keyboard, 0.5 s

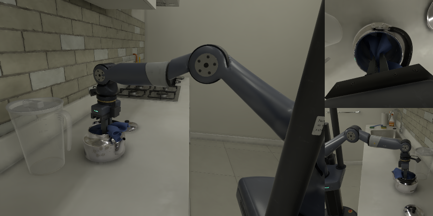R -199 323 652, -7 100 4, 37 -1 93, 8. Camera 410, 1 32 95, 100 -4 0

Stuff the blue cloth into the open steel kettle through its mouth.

> a12 f38 w4 k1 l1 x1
